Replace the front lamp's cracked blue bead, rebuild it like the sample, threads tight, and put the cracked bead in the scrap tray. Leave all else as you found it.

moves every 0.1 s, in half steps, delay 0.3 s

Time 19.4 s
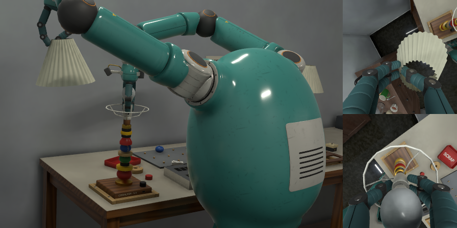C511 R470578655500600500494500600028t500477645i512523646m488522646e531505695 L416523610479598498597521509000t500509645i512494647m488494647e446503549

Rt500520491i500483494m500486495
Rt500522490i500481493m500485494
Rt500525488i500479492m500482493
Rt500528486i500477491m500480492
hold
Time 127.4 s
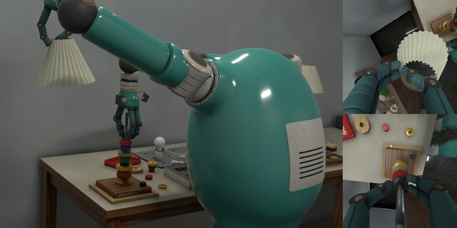C511 R470599655500600500569500427026t500478645i512520647m488521646e527543702 L416523610479598498597521509000t500509645i512494646m488494646e446502549

Rt500507498i500495498m500497499
Rt500510497i500493498m500495499
Rm500494498
Rt500509497i500492498m500493498
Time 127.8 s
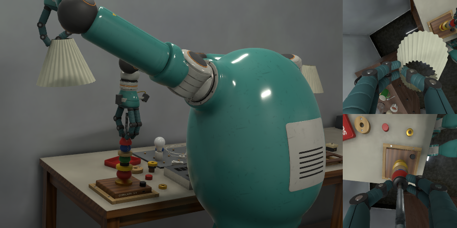C511 R470599655500600500569500427025t500478646i512520647m488520647e527543702 L416523610479598498597521509000t500509645i512494646m488494646e446502549

hold
hold
R500486500
R500470500
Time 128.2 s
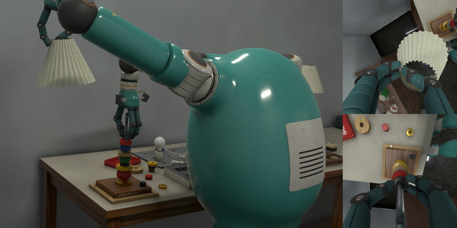C511 R470599655500600500569500427023t500480645i512519647m488520646e527543702 L417523610479598498597521509000t500509645i512494646m488494646e446502549

R500452500
R500440500
R500432500e500456497
R502430501e500454497
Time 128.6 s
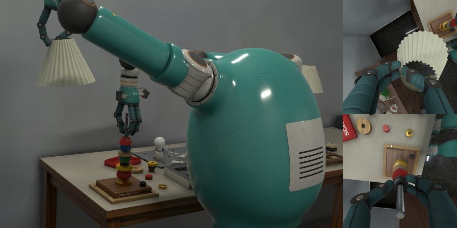C511 R470595655500600500569500427023t500479645i512519647m488520646e527541702 L416523610479598498597521509000t500509645i512494646m488494646e446502549

R504428501e502458497
R512432504e506464502
R534452515500502500500e521474525
R557482527500504500500e537478550
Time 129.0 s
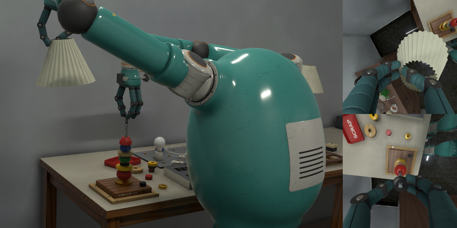C511 R470580655500600500569500427023t500479645i512519647m488520646e527533702 L416523610479598498597521509000t500509645i512494646m488494646e446503549

R574514535500506500500e551488565
R578542536498506499500e553510567
R563574529500508497500
R543600522500508497500
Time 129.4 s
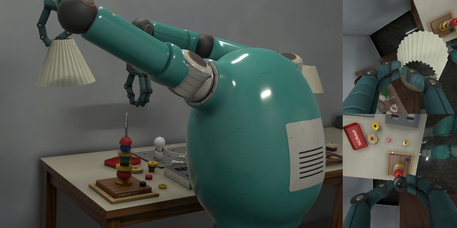C511 R478572659499600500567501426023t500479645i512519647m488520646e531526707 L416523610479598498597521509000t500509645i512494646m488494646e446503549

R534612515500508500500
R534616515500508500500
R535618516500508500500
R534618518500508500500e533580519
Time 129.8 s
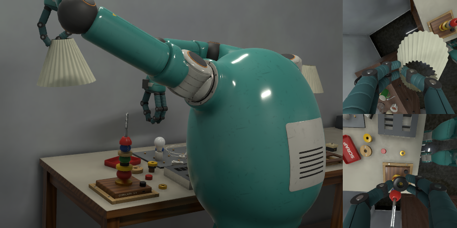C511 R491590665500600500563500422023t500479645i512519647m488520646e541533719 L416523610479598498597521509000t500509645i512494646m488494646e446503549

R532614517500510500500
R529610514500508500500
R520600510500504500500
R512588507
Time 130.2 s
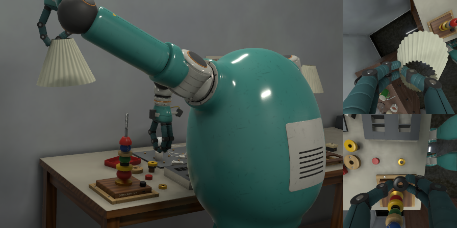C511 R499615668500600500558500419023t500479645i512519647m488520646e547549724 L417523610479598498597521509000t500509645i512494646m488494646e446503549

R506568502
R503548500
R500530500
R499520502
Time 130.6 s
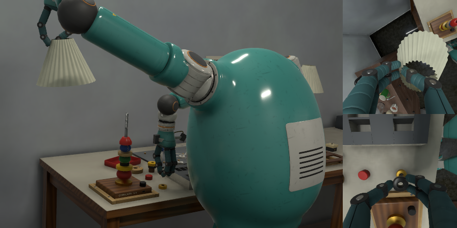C511 R503636670501600500555500417023t500479645i512519647m488520646e552562725 L417523610479598498597521509000t500509645i512494646m488494646e446503549

R500516500
R500514500t500506498i500494498m500495499
R500508500t500502499i500498499m500498499
Rt500499500i500501500m500501500
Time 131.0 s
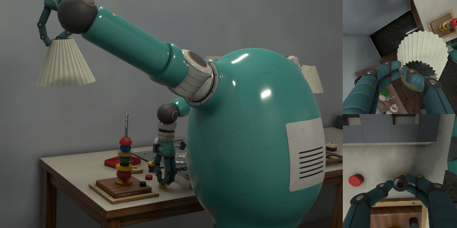C511 R503643670500600500556500417023t500479645i512519647m488520646e553567723 L417523610479598498597521509000t500509645i512494646m488494646e446503549

Rt500498500i500502500m500502500
Rt500497500i500504500m500504500
Rt500496500i500505500m500505500
Rt500496500i500506500
Ri500504500
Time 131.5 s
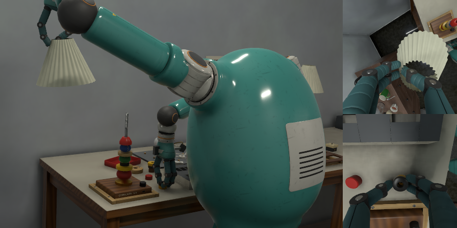C511 R503644670500600500556500417025t500478645i512520647m488520646e553568723 L417523610479598498597521509000t500509645i512494646m488494646e446503549

Ri500502500
hold
hold
hold
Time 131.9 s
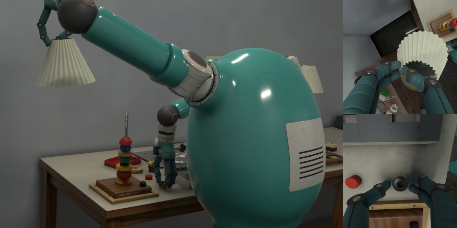C511 R503644670500600500556500417035t500473645i512526647m488525646e553568723 L416523610479598498597521509000t500509645i512494646m488494646e446503549

R500482500
R498462499
R491438498
R485426496499500502500t500496500i500504500m500504500
R478428496494496508500t500495500i500505500m500505500
R475436494490492513500m500505500
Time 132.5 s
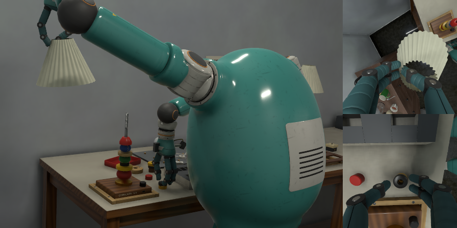C511 R503640670500600500556500417036t500473645i512526647m488526646e552566724 L417523610479598498597521509000t500509645i512494646m488494646e446503549

R463430493488488516500
R454418491487488518500
R448410489484488518500
R447410488484486518500
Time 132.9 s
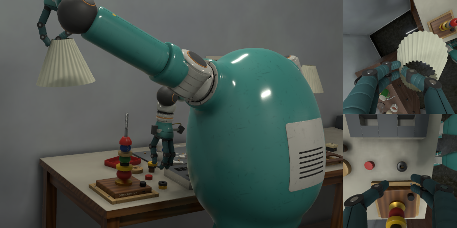C511 R498625669495600496558500418044t500469646i512530647m488530647e552558726 L416523610479598498597521509000t500509645i512494646m488494646e446503549

R450422487485488516500
R454440485486490515500
R451466471493494510500
R445486459
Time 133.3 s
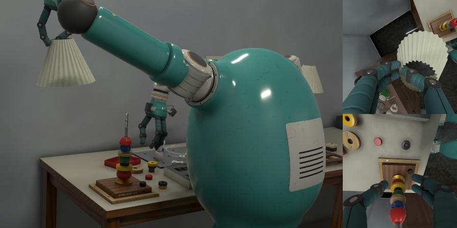C511 R487606667482597484565500424046t500468646i512531647m488531647e552551727 L416523610479598498597521509000t500509645i512494646m488494646e446503549

R449504455
R459516462
R477528478
R492532491
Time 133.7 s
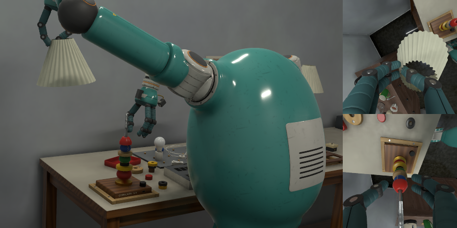C511 R476598661477595478569500428046t500468646i512531647m488531647e545549723 L417523610479598498597521509000t500509645i512494646m488494646e446503549

R498530499
R500522500
R500512500
hold
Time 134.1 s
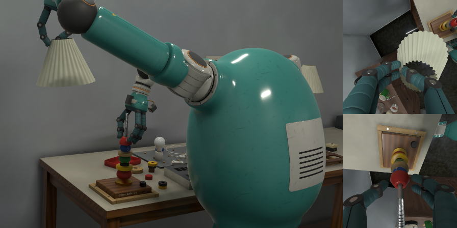C511 R470603655477595478569500427046t500468646i512531647m488531647e540551717 L416523610479598498597521509000t500509645i512494646m488494646e446503549

Li500504498m500506497
Rt500504500i500495500m500496500
Rt500505500i500494500m500495500
Rt500505500m500495500
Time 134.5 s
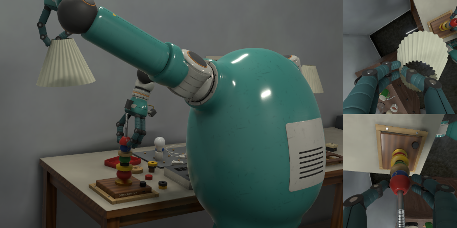C511 R470606655476595478569500427046t500468646i512531647m488531647e540553717 L416523610479598498597521509000t500509645i512494646m488494646e446503549

Rt500505500i500494500m500495500
Rt500505500i500494500m500495500
Rt500501500i500498500m500499500
Rt500504498i500497498m500497499
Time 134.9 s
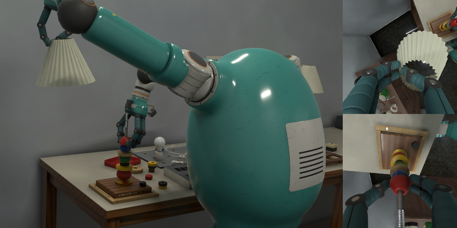C511 R470606655476595478569500427038t500472646i512526647m488527647e540553717 L416523610479598498597521509000t500509645i512494646m488495646e446503549

Rt500508497i500495497m500495498
Rt500509497i500494498
Rm500495499
hold
Rm500494499
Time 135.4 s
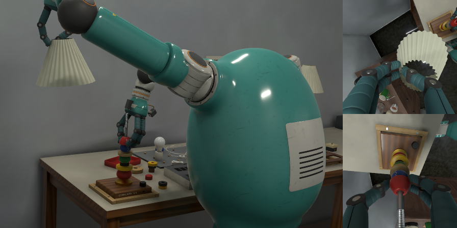C511 R470606655476595478569500427035t500473645i512524646m488526646e540553717 L416523610479598498597521509000t500509645i512494646m488495646e446503549

hold
R500498500e500492503
R500488500
R500472500
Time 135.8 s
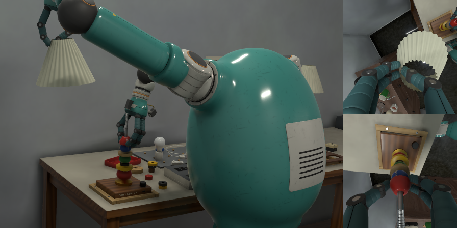C511 R470606655476595478569500427034t500474645i512525646m488526646e540553717 L417523610479598498597521509000t500509645i512494646m488495646e446503549

R500454500
R500442500
R500434500
R502432501
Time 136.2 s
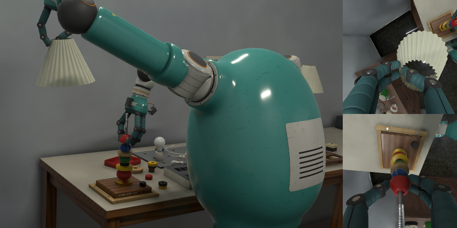C511 R470604655476595478569500427034t500474645i512524646m488526646e540551717 L416523610479598498597521509000t500509645i512494646m488495646e446503549

R500432500
R502432501
R506430502
R514436505
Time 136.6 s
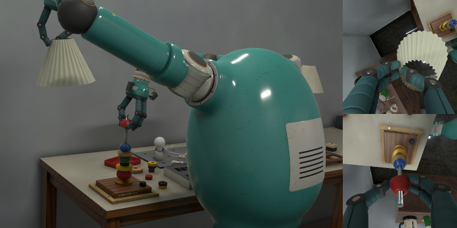C511 R470589655476595478569500427034t500474645i512524646m488526646e539543718 L416523610479598498597521509000t500509645i512494646m488495646e446503549

R538458516500502500500
R560484527500504500500e546490539
R572516534498506499500e560508550
R574542535498506499500
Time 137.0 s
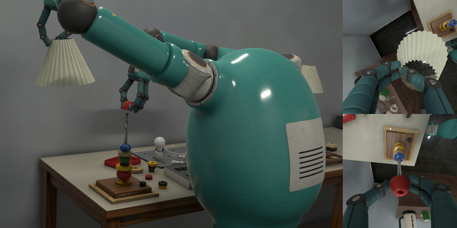C511 R471574656476595478569500427034t500474645i512524646m488525646e539535718 L416523610479598498597521509000t500509645i512494646m488495646e446503549

R561576528500508500500
R545596521500508500500
R535610516500508497500
R532614517501508498500
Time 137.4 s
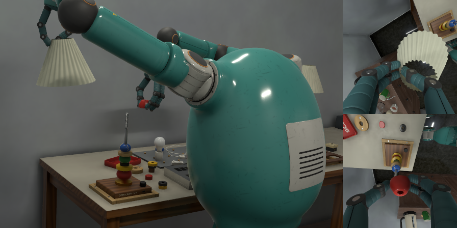C511 R486577662475594478566500425034t500474645i512524646m488525646e551537727 L417523610479598498597521509000t500509645i512494646m488495646e446502549

R535612516500508500500
R535612516500508500500
R532610517500508500500
R528606513500508500500
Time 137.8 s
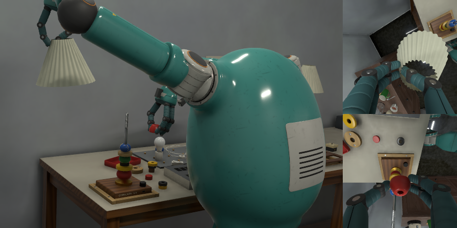C511 R495599667474595480561500421034t500474645i512524646m488525646e560551732 L416523610479598498597521509000t500509645i512494646m488495646e446502549

R520596510
R512582507500502500500
R505562504
R502546501
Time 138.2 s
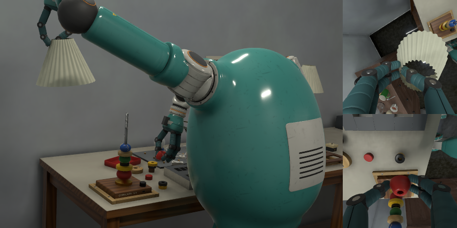C511 R502623670473595482556500417034t500474645i512524646m488525646e570565733 L417523610479598498597521509000t500509645i512494646m488495646e446502549

R500530500
R500520500
R500516500
R500514500t500506499i500496499m500495499
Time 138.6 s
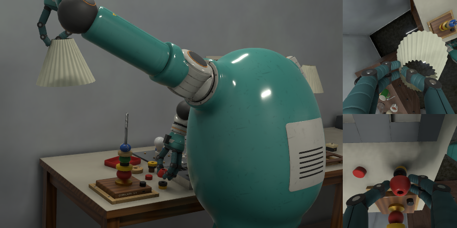C511 R504638671473595482555500417034t500474645i512524646m488525646e574573731 L417523610479598498597521509000t500509645i512494646m488495646e446502549

R498508499t500502500i500499500m500498500
Rt500499500i500501500m500501500
R500502500t500498500i500502500m500502500
Rt500497500i500503500m500504500
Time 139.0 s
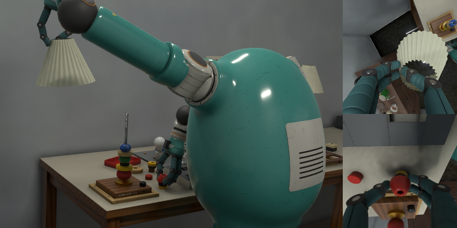C511 R504642671473595482555500417034t500474645i512524646m488525646e574575731 L417523610479598498597521509000t500509645i512494646m488495646e446502549

Rt500496500i500504500m500504500
Rt500497500i500505500
hold
Rt500499500m500501500
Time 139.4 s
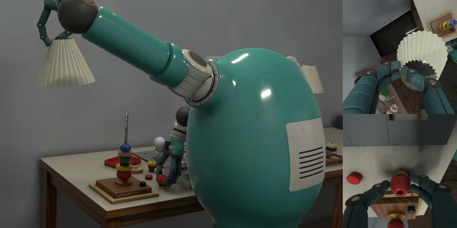C511 R504642670473595482555500417038t500471645i512526647m488528647e574575730 L416523610479598498597521509000t500509645i512494646m488495646e446502549

hold
hold
R500478500
R497454500
R485426496500498500500
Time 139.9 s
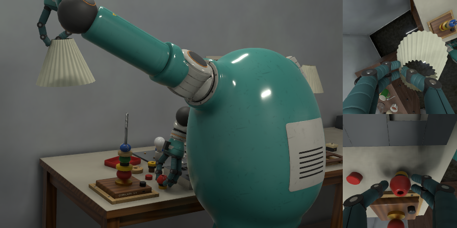C511 R504642671473595482555500417045t500468645i512531647m488531647e574575730 L417523610479598498597521509000t500509645i512494646m488495646e446502549

R470410493500494500500i500499500m500499500
R450400487500488500500t500504499i500497499m500497499
R435398484500484500500t500501500i500499500m500499500
R428398484500482500500t500503500i500497500m500497500
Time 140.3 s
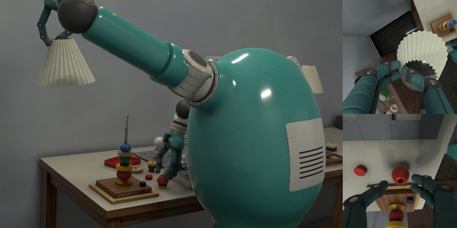C511 R502633670473595482556500417045t500468645i512531647m488531647e572571732 L417523610479598498597521509000t500509645i512494646m488495646e446502549

R427406481500482500500t500500501i500500501m500500501
R430434470500488500500
R431464459500494500500t500499500m500501500
R437490454
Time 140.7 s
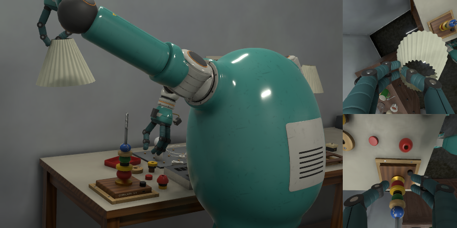C511 R489611668475595479564500423042t500470645i512529646m488529646e559557730 L416523610479598498597521509000t500509645i512494646m488495646e446502549

R451508456
R470526470
R485536486i500500499
R497534498
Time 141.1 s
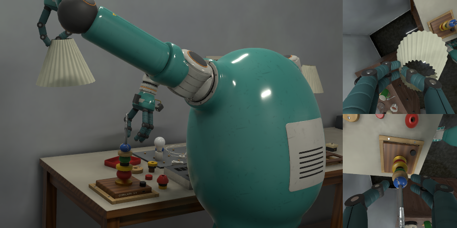C511 R475602659477595477569500428042t500470646i512530647m488529647e544552721 L416523610479598498597521509000t500509645i512494646m488495646e446502549

R500524500t500504500i500495500m500496500
R500512500t500505500i500495500m500495500
Rm500495500
Rt500505500i500495500m500495500
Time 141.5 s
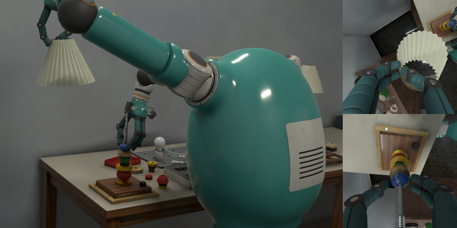C511 R470608655477595478569500427042t500470645i512529647m488529647e540555717 L417523610479598498597521509000t500509645i512494646m488495646e446502549

Rt500505500i500495500m500495500
Rt500499500i500495500m500495500
Rt500501500i500499500m500499500
Rt500505499i500497499m500497499
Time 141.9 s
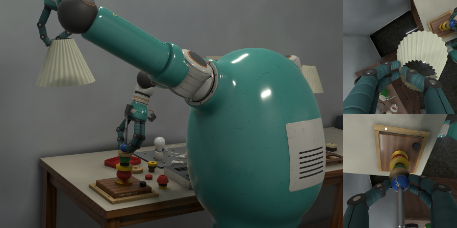C511 R470610655476595478569500427033t500475645i512524647m488524647e541556717 L416523610479598498597521509000t500509645i512494646m488495646e446502549

Rt500510497i500496498m500496498
Rt500511497i500494498m500494498
hold
Ri500494498m500493498
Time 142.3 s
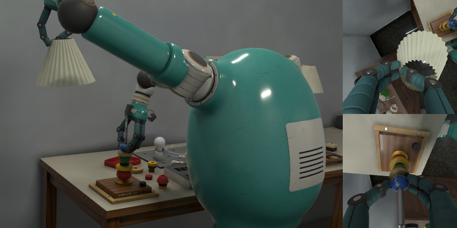C511 R470610655476595478569500427031t500475646i512522647m488523647e541556717 L417523610479598498597521509000t500509645i512494646m488495646e446502549

R500500500
hold
hold
R500486500
R500470500
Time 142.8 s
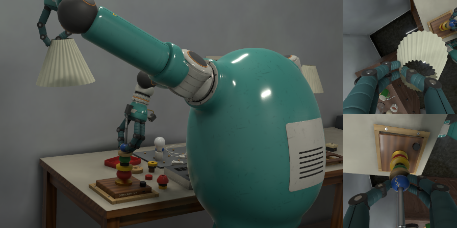C511 R470610655476595478569500427029t500476645i512522646m488523646e541556717 L416523610479598498597521509000t500509645i512494646m488495646e446502549

R500450500
R501436498
R501430498
R501428498
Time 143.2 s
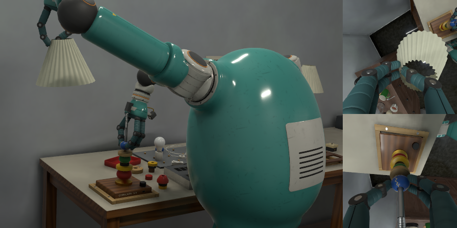C511 R470607655476595478569500427029t500476645i512522646m488523646e540554717 L416523610479598498597521509000t500509645i512494646m488495646e446502549

R502428501
R502428501e496452499 Li500506498m500505498
R501428498
R502430501
